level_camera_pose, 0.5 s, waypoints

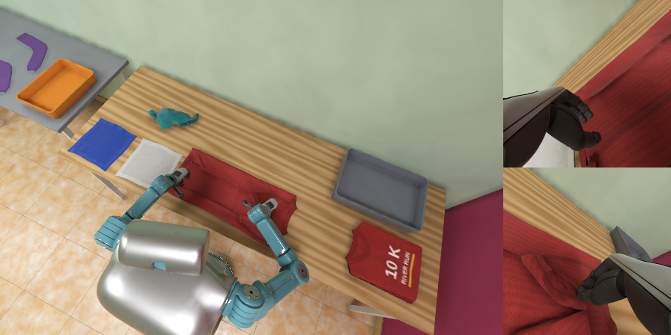R 179 1238 369, -1 100 -1, 77 1 64, 0, tips 14 41 125, 21 50 125, 2 49 125. L -250 1224 508, 2 100 5, -36 5 -93, 29, tips 15 -25 124, 21 -69 126, 4 -69 125. Base. Camera 1296, 7 90 44, 100 -8 0
R545809342499600499577501564000t500500500i500500500m500500500 L437806377502600505464505407029t500500500i500500500m500500500 B500500500

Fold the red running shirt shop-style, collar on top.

R543805336496600497574505567000t505531485i498480490m503491494
